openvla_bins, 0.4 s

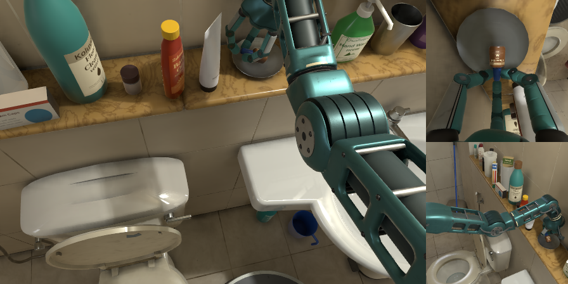R 66 -203 709, -33 46 82, -43 70 -57, 14, tips 0 -16 153, 14 8 153, -12 7 151. Camera 1619, 6 -44 -89

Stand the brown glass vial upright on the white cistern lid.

130 124 117 128 128 128 20 128 128 128 128 128 128 128 128 128
